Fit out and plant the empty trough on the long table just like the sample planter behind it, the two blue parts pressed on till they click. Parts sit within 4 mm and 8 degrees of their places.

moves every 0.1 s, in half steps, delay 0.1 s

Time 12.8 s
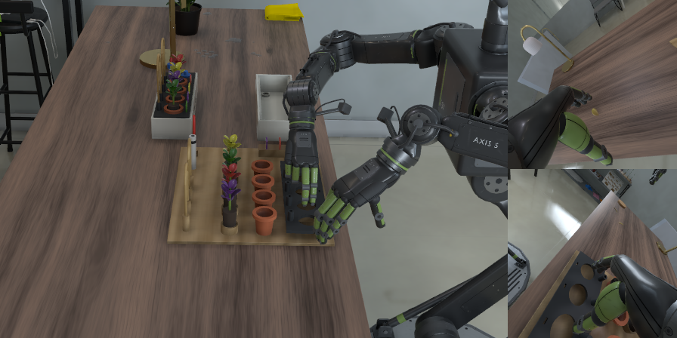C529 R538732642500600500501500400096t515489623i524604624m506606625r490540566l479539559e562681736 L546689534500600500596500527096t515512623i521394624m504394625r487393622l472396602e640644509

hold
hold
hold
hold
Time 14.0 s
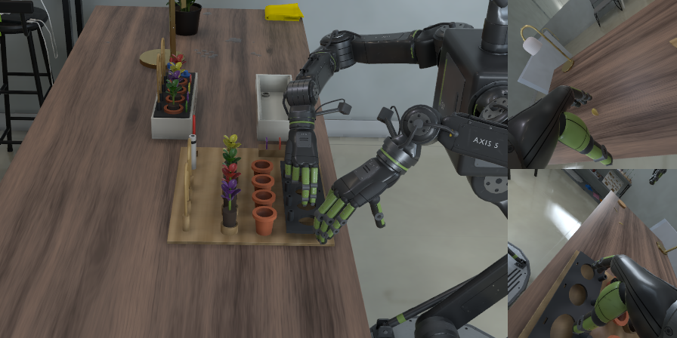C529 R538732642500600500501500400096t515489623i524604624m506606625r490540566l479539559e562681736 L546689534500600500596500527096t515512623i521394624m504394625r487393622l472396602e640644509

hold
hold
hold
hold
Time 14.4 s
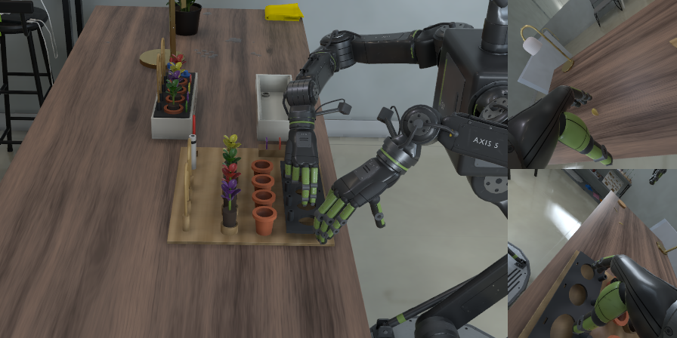C529 R538732642500600500501500400096t515489623i524604624m506606625r490540566l479539559e562681736 L546689534500600500596500527096t515512623i521394624m504394625r487393622l472396602e640644509

hold
hold
hold
hold
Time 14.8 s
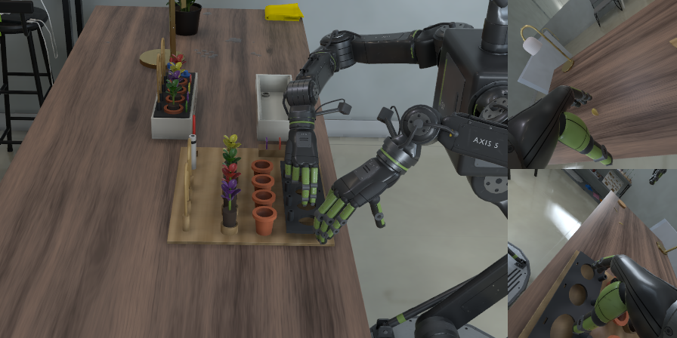C529 R538732642500600500501500400096t515489623i524604624m506606625r490540566l479539559e562681736 L546689534500600500596500527096t515512623i521394624m504394625r487393622l472396602e640644509

hold
hold
hold
hold
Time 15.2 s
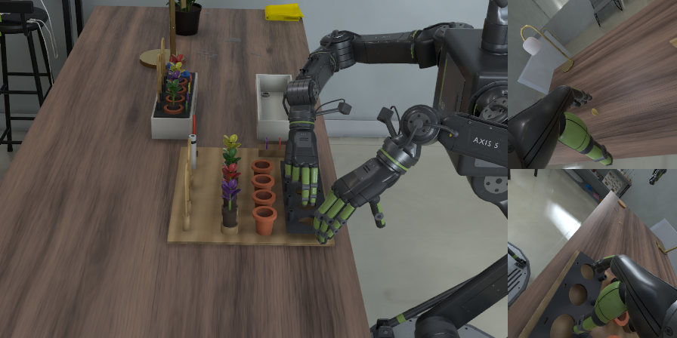C529 R538732642500600500501500400096t515489623i524604624m506606625r490540566l479539559e562681736 L546689534500600500596500527096t515512623i521394624m504394625r487393622l472396602e640644509

hold
hold
hold
hold
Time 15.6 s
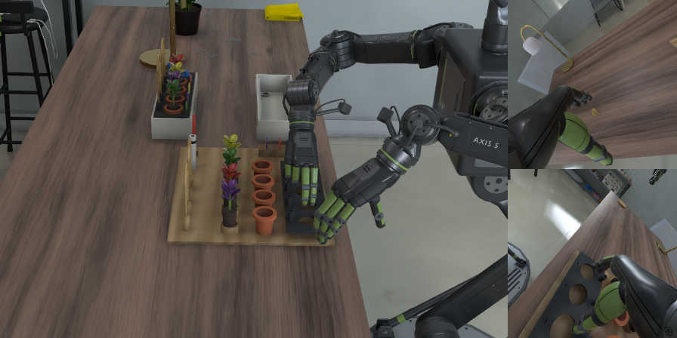C529 R538732642500600500501500400096t515489623i524604624m506606625r490540566l479539559e562681736 L546689534500600500596500527096t515512623i521394624m504394625r487393622l472396602e640644509

hold
hold
hold
hold
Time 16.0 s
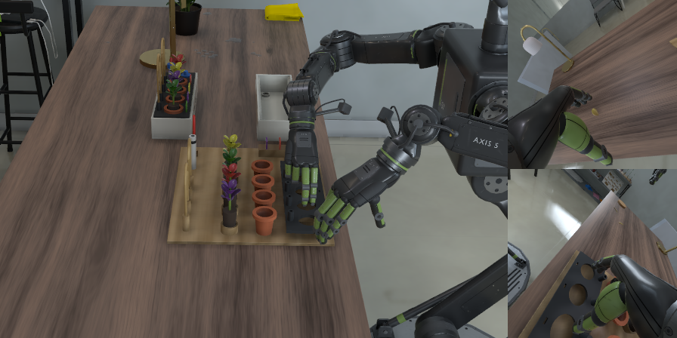C529 R538732642500600500501500400096t515489623i524604624m506606625r490540566l479539559e562681736 L546689534500600500596500527096t515512623i521394624m504394625r487393622l472396602e640644509

hold
hold
hold
hold
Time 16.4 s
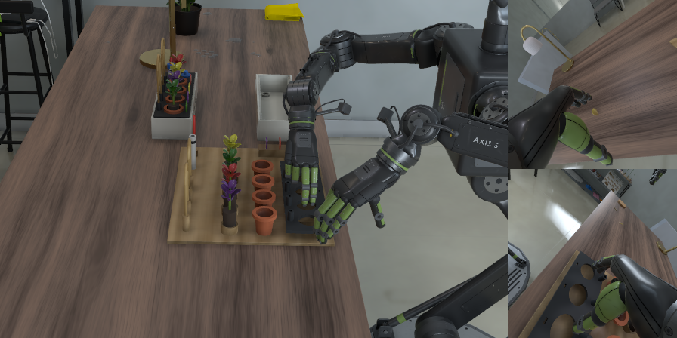C529 R538732642500600500501500400096t515489623i524604624m506606625r490540566l479539559e562681736 L546689534500600500596500527096t515512623i521394624m504394625r487393622l472396602e640644509

hold
R503510501501500502500
R503524498
R503538498
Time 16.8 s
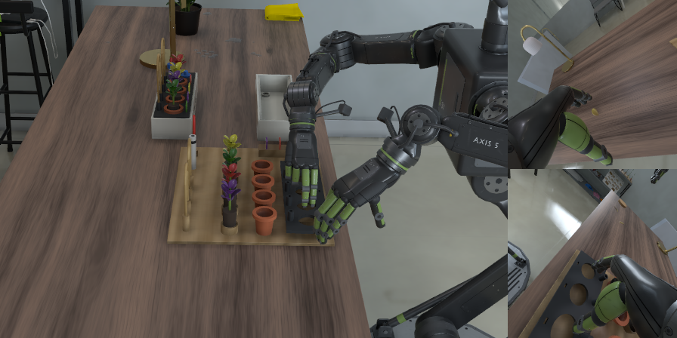C529 R538734642499600500501500400096t515489623i524604624m506606625r490540566l479539559e562681736 L546689534500600500596500527096t515512623i521394624m504394625r487393622l472396602e640644509

R503544501
R501540502
R504530502
R502516503499502503500
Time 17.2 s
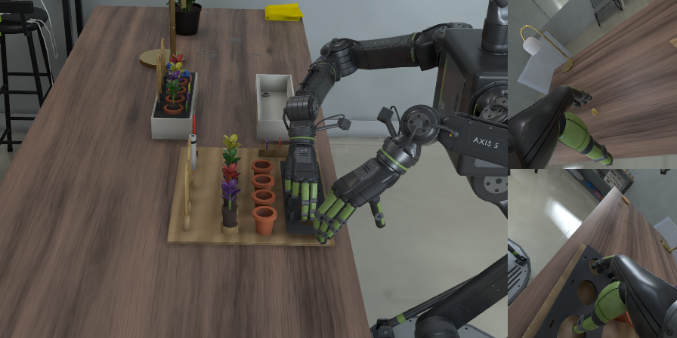C529 R538744641500600500501500400096t515489623i524604624m506606625r490540566l479539559e563687735 L546689534500600500596500527096t515512623i521394624m504394625r487393622l472396602e640644509

R501504502
R501498502500500500500
hold
hold
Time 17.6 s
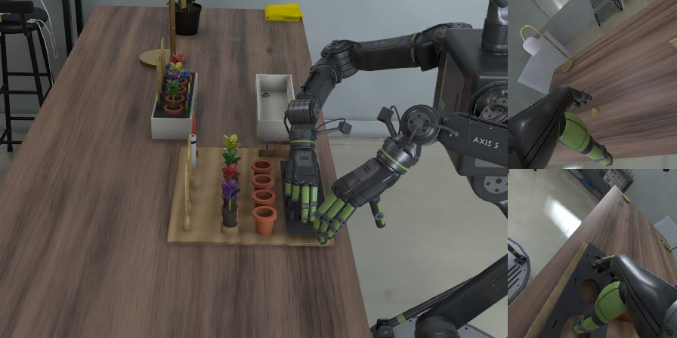C529 R538745641499600500501500400096t515489623i524604624m506606625r490540566l479539559e564687735 L546689534500600500596500527096t515512623i521394624m504394625r487393622l472396602e640644509

hold
hold
hold
hold
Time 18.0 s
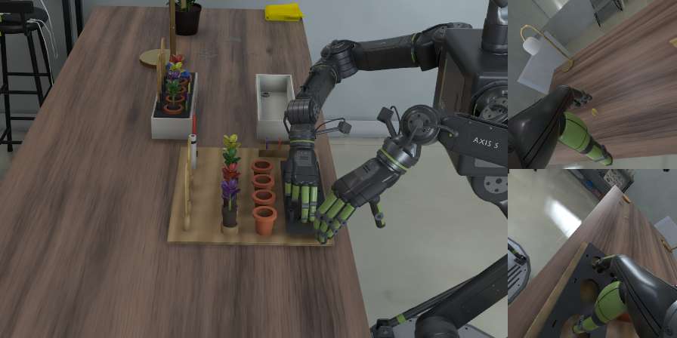C529 R538744641499600500501500400096t515489623i524604624m506606625r490540566l479539559e564687735 L546689534500600500596500527096t515512623i521394624m504394625r487393622l472396602e640644509

hold
hold
hold
hold
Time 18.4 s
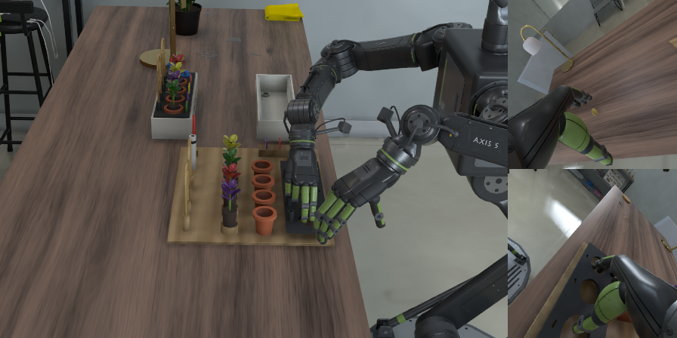C529 R538744641499600500501500400096t515489623i524604624m506606625r490540566l479539559e564687735 L546689534500600500596500527096t515512623i521394624m504394625r487393622l472396602e640644509

hold
hold
hold
hold
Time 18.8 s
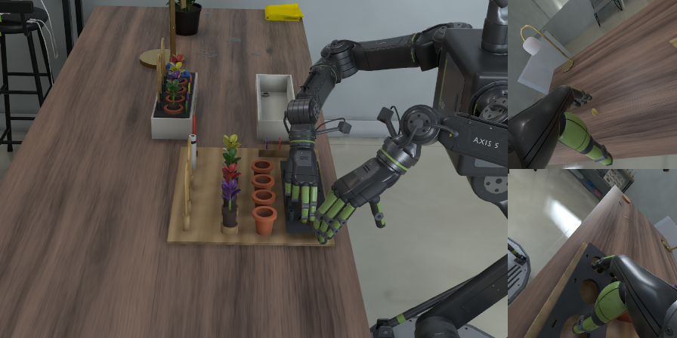C529 R538744641499600500501500400096t515489623i524604624m506606625r490540566l479539559e564687735 L546689534500600500596500527096t515512623i521394624m504394625r487393622l472396602e640644509

hold
hold
hold
hold
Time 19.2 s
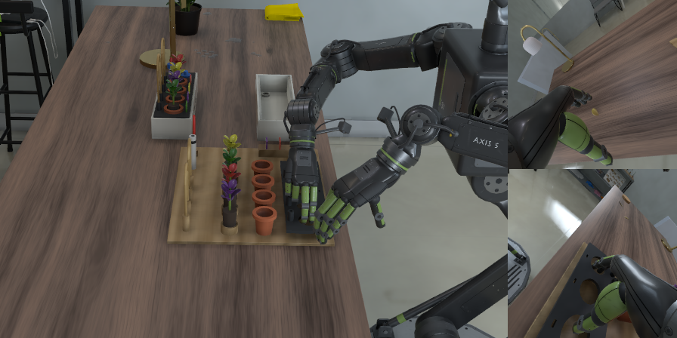C529 R538744641499600500501500400096t515489623i524604624m506606625r490540566l479539559e564687735 L546689534500600500596500527096t515512623i521394624m504394625r487393622l472396602e640644509

hold
hold
hold
hold
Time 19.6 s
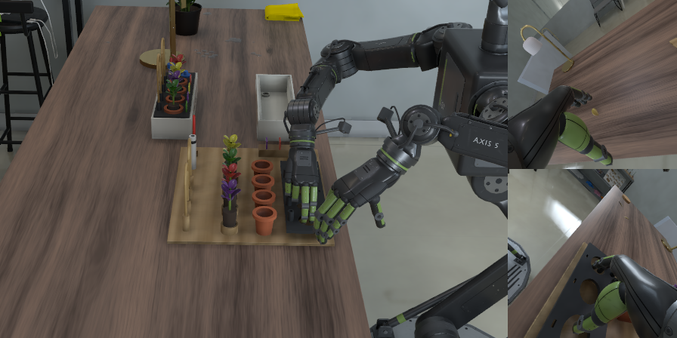C529 R538744641499600500501500400096t515489623i524604624m506606625r490540566l479539559e564687735 L546689534500600500596500527096t515512623i521394624m504394625r487393622l472396602e640644509

hold
hold
hold
hold
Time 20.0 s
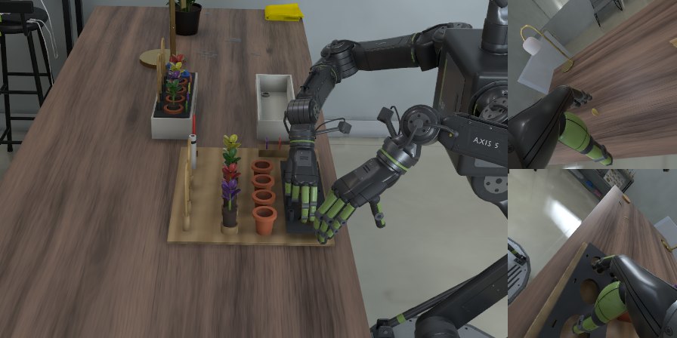C529 R538744641499600500501500400096t515489623i524604624m506606625r490540566l479539559e564687735 L546689534500600500596500527096t515512623i521394624m504394625r487393622l472396602e640644509

hold
hold
hold
hold
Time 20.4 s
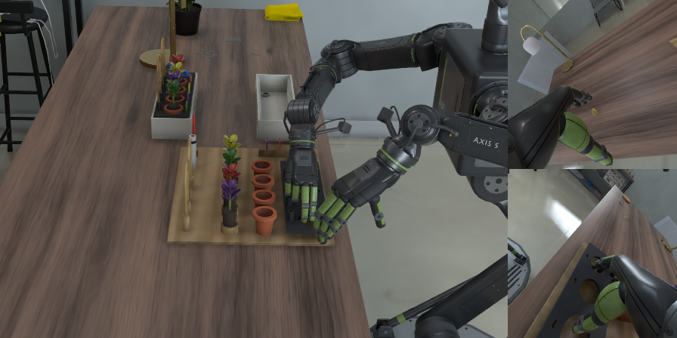C529 R538744641499600500501500400096t515489623i524604624m506606625r490540566l479539559e564687735 L546689534500600500596500527096t515512623i521394624m504394625r487393622l472396602e640644509

Rt500506501i500496501m500496500
Rt500510501i500491501m500495500
Rt500509501m500495500
Rt500507500i500494500m500495500
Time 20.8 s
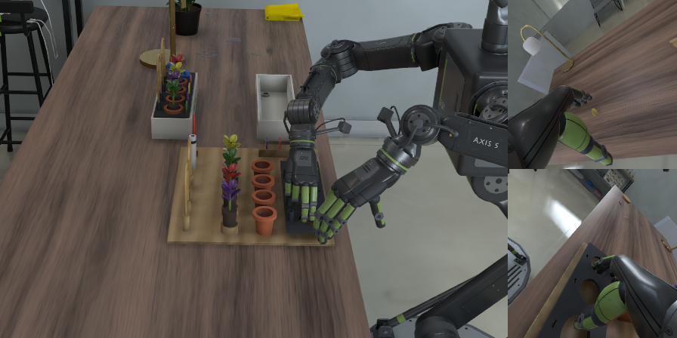C529 R538744641499600500501500400088t515496624i524598625m506601625r490540566l479539559e564687735 L546689534500600500596500527096t515512623i521394624m504394625r487393622l472396602e640644509

Rt500501500i499500500m500495500
Rt500503500i500499500m500499500
Rt500514501i500493501m500495500r500500499l500500499
Rt501529500i499486501m500489500r500500497l500500497
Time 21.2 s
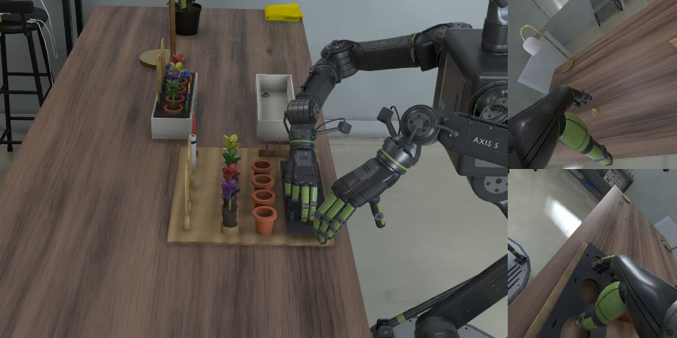C529 R538745641499600500501500400083t515499624i524596625m506599625r490540566l479539559e564687735 L546689534500600500596500527096t515512623i521394624m504394625r487393622l472396602e640644509

Rt502541496i499480501m500481499l501500497
Rt502539496i499479501r500500497
Rt502539495i499477500m499482499r500500497l501501498
Rl501501498
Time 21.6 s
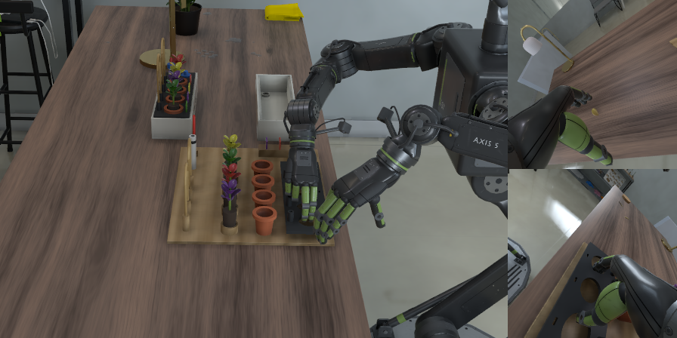C529 R538744641499600501501501400079t515502625i523596625m507597625r490540562l479539556e564687735 L546689534500600500596500527096t515512623i521394624m504394625r487393622l472396602e640644509

Rr500500497l500500498
Rt503538495i500477500r500500497l500500498
R501494502
R501488502m498482499r500501498l500501498
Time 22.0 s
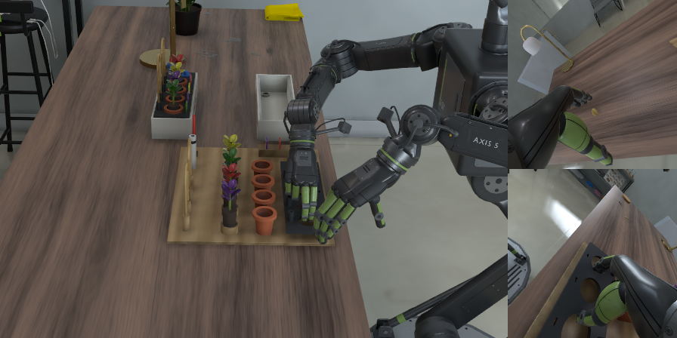C529 R538744641499600501501501400079t515502625i523596625m507596625r490540559l479540553e564687735 L546689534500600500596500527096t515512623i521394624m504394625r487393622l472396602e640645509

R500482500
R501478502
R502466506r500501498l500501499
R500456514
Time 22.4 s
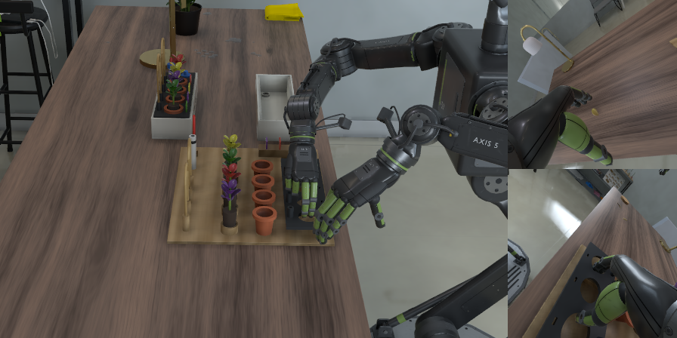C529 R538741641499600500500500400079t516502625i523596625m507596625r490541558l479541552e563686735 L546689534500600500596500527096t515512623i521394624m504394625r487393622l472396602e640644509

R496452541501500502500e510468532
R492454571r499502499e525464555
R491464593499500503500
R490478603
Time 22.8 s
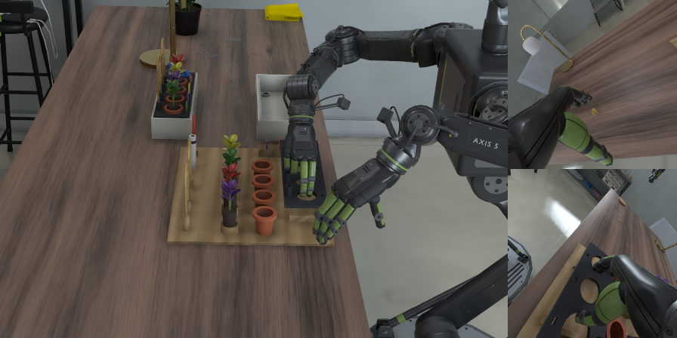C529 R537731655497600500500500400079t516502625i523596625m507596625r490543556l478542551e569679746 L546689534500600500596500527096t515512623i521394624m504394625r487393622l472396602e640645509

R489488609501500502500
R489494609
R486494608503500501500
R486494608501500502500e554480543
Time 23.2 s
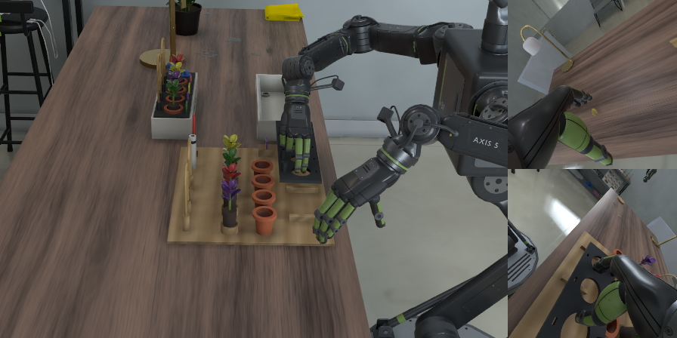C529 R534729678496600500500500400079t516502625i523596625m507596625r490543556l478542551e582676759 L546689534500600500596500527096t515512623i521394624m504394625r487393622l472396602e640645509

R488494607501500502500
R488494607502500503500
R489494609
R488494607
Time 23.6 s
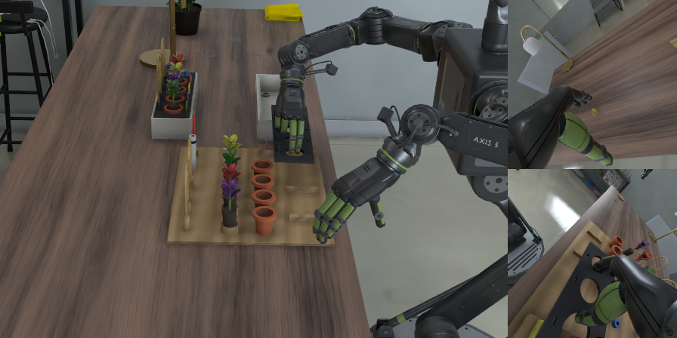C529 R532729699495600501500501400079t516502625i523596625m507596625r490543556l478542551e591674765 L546688534500600500596500527096t515512623i521394624m504394625r487393622l472396602e640644509

R486494608
R488494607501500502500
R488492607502500503500
R488494607
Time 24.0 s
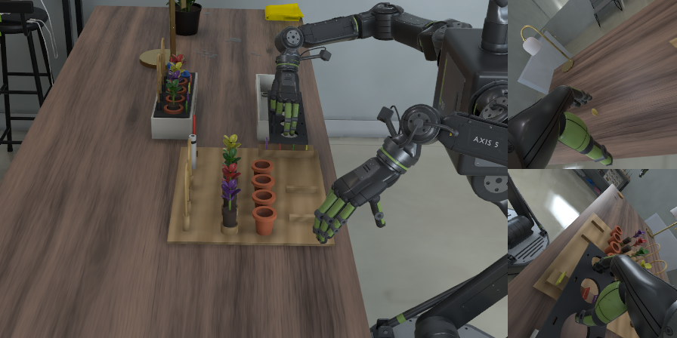C529 R529728725493600501500501400079t516502625i523596625m507596625r490543556l478542551e600671769 L546688534500600500596500527096t515512623i521394624m504394625r487393622l472396602e640644509

R487494606e505488504
R487494606503500501500
R487492606502500503500
R489494604
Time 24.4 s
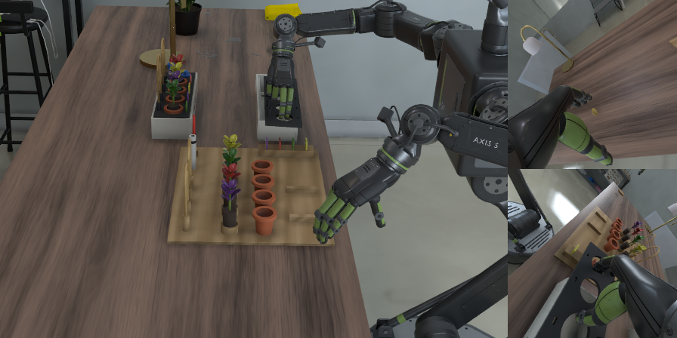C529 R527727746493600501500501400079t516502625i523596625m507596625r490543556l478542551e600670770 L546688534500600500596500527096t515512623i521394624m504394625r487393622l472396602e640645509

R488498600
R489502590503500501500
R492506563
R495510535
